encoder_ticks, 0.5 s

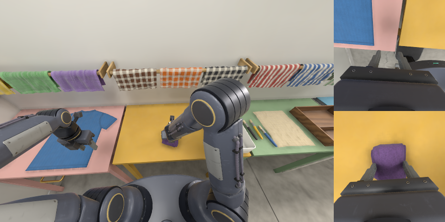R joints -50 43 -23 126 -76 14 104, 405 -44 34, 40 0 -92, 1 -100 0, 76. L joints -1 -7 -21 120 -25 61 -8, 290 360 172, -1 0 -100, 0 -100 0, 48. Torso joints 480. Base. Head -3 49. Camera 50 -3 691, 66 -3 -75, -5 -100 0
1479,2540,1786,3478,1179,2205,3237,76,2033,1970,1810,3419,1765,2748,1953,48,480,0,0,2048,2014,2602

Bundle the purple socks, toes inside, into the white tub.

1471,2556,1771,3474,1158,2188,3261,76,2033,1970,1810,3419,1765,2748,1953,48,480,0,0,2048,2012,2602
